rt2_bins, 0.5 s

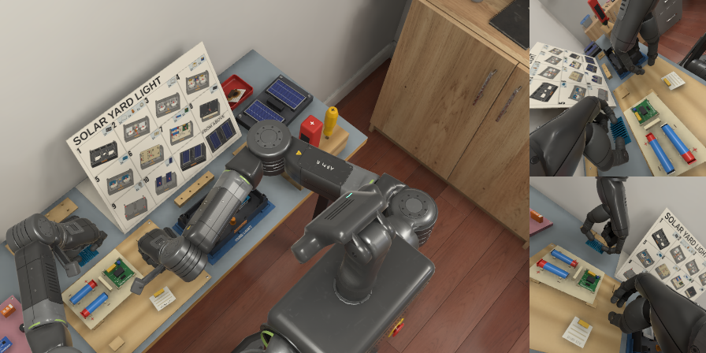R 400 137 928, -1 0 -100, 99 -14 -1, 14, tips 15 33 125, 24 61 125, 6 61 126, -10 40 66, -22 39 60. L 527 234 926, 0 12 -99, 0 99 12, 15, tips 16 -26 107, 17 -66 108, 6 -45 63, -10 -43 56, -22 -41 51. Base. Camera -116 462 2347, 30 -41 -86, -73 -68 6

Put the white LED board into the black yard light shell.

0 113 145 87 129 128 125 219 128 128 128 128 128 128 128 128 128 128 128 128 128 128 128 128 128 128 128 128 128 255 128 128 128 128 128 128 128 128 128 128 128 128 128 128 128 128 128 128
